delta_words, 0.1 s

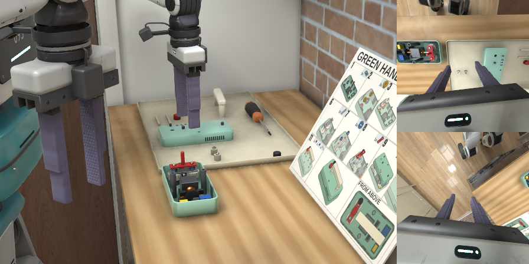R -163 338 712, 0 100 0, 57 0 82, 49. L -39 466 1313, 0 100 -1, -33 1 95, 76. Base. Camera 574, -1 36 93, 100 3 0

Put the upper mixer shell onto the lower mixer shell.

R right 0 tipaway 0 L right 5 away 53 cw 3 open 17 B500500500
